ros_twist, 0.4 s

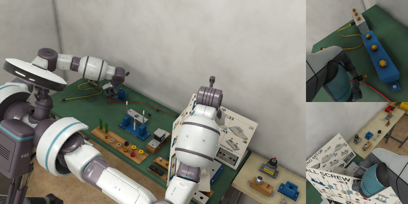R 517 -584 1285, 27 61 -75, 38 -78 -49, 0, tips 22 50 153, 31 66 153, 6 67 154. L 786 187 840, 0 -19 -98, 9 -98 18, 0, tips 23 -44 132, 27 -70 135, 9 -56 79. Base. Camera -432 -896 2150, 66 40 -63, 56 -83 6

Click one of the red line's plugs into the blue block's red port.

right_twist: {linear: {x: 0.000, y: 0.000, z: 0.000}, angular: {x: 0.00, y: 0.00, z: 0.00}}
right_gripper: {position: 0.000}
right_thumb: {thumb_x: 0.000, thumb_y: 0.000, thumb_z: 0.000}
right_index: {index_x: 0.000, index_y: 0.000, index_z: 0.000}
right_middle: {middle_x: 0.000, middle_y: 0.000, middle_z: 0.000}
left_twist: {linear: {x: 0.027, y: 0.000, z: -0.008}, angular: {x: 0.00, y: 0.00, z: 0.00}}
left_gripper: {position: 0.000}
left_thumb: {thumb_x: 0.003, thumb_y: -0.002, thumb_z: 0.001}
left_index: {index_x: 0.000, index_y: 0.000, index_z: 0.000}
left_middle: {middle_x: 0.000, middle_y: 0.000, middle_z: 0.000}
cmd_vel: {linear: {x: 0.000, y: 0.000}, angular: {z: 0.000}}
